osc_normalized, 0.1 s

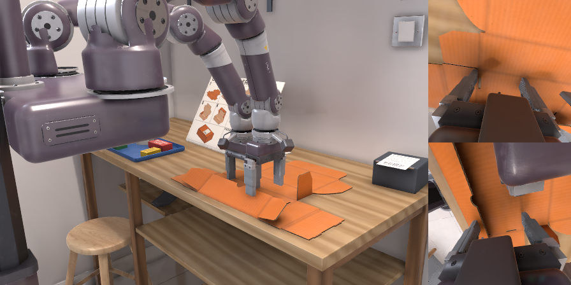R 481 -63 45, 1 2 -100, 100 0 1, 93. L 519 64 15, 1 0 -100, 1 -100 0, 94. Base. Camera -214 -734 428, 60 76 -26, 78 -63 -3

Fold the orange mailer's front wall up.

[0.000, 0.002, -0.003, 0.000, 0.000, 0.000, -0.95, 0.000, 0.000, 0.000, 0.000, 0.000, 0.000, -1.00, 0.000, 0.000, 0.000]
